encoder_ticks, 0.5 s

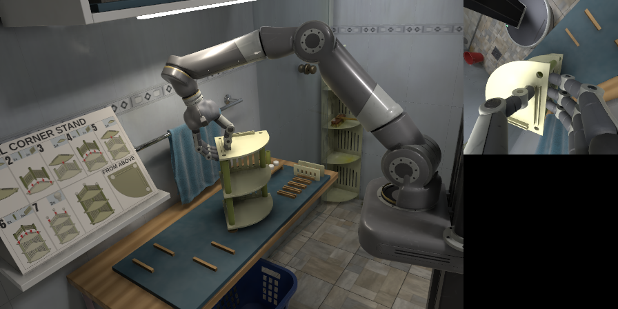R joints 14 36 26 71 -61 115 -58, 622 -40 320, -28 -19 -94, 80 48 -34, 22, tips 0 -23 175, 30 22 178, 0 22 178, -30 22 177. Torso joints 711. Base. Camera 100 949 802, 40 -82 -42, -91 -40 -9
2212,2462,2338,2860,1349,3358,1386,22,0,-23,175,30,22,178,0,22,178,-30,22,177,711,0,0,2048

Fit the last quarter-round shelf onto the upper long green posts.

2215,2466,2340,2874,1359,3335,1403,7,0,-14,172,30,17,177,0,17,177,-30,17,176,711,0,0,2048
